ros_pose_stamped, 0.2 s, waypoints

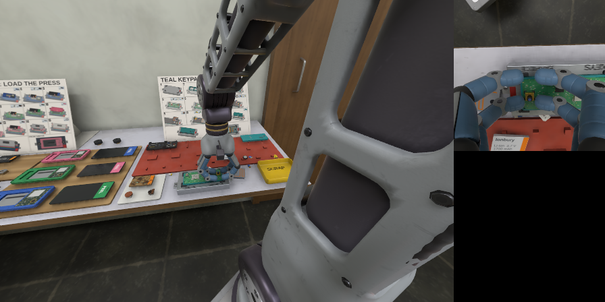R 594 -78 35, -9 6 -99, 52 85 1, 12, tips 18 -14 131, 18 14 131, -18 14 130, -18 -14 130. Base. Head -41 34. Camera 313 132 368, 63 -54 -56, -66 -76 0
pose: {position: {x: 0.5940, y: -0.0784, z: 0.0354}, orientation: {x: -0.271, y: -0.961, z: -0.019, w: 0.050}}
gripper: {position: 0.0119}
thumb: {thumb_x: 0.0184, thumb_y: -0.0138, thumb_z: 0.1305}
index: {index_x: 0.0184, index_y: 0.0141, index_z: 0.1306}
middle: {middle_x: -0.0184, middle_y: 0.0142, middle_z: 0.1305}
ring: {ring_x: -0.0184, ring_y: -0.0141, ring_z: 0.1304}
base: {forward: 0.0000, left: 0.0000, turn_left: 0.000}
head: {pan: -0.714, tilt: 0.592}

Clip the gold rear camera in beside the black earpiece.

pose: {position: {x: 0.5942, y: -0.0785, z: 0.0410}, orientation: {x: -0.269, y: -0.962, z: -0.016, w: 0.044}}
gripper: {position: 0.0117}
thumb: {thumb_x: 0.0184, thumb_y: -0.0134, thumb_z: 0.1307}
index: {index_x: 0.0184, index_y: 0.0144, index_z: 0.1306}
middle: {middle_x: -0.0184, middle_y: 0.0143, middle_z: 0.1302}
ring: {ring_x: -0.0184, ring_y: -0.0142, ring_z: 0.1303}
base: {forward: 0.0000, left: -0.0001, turn_left: 0.000}
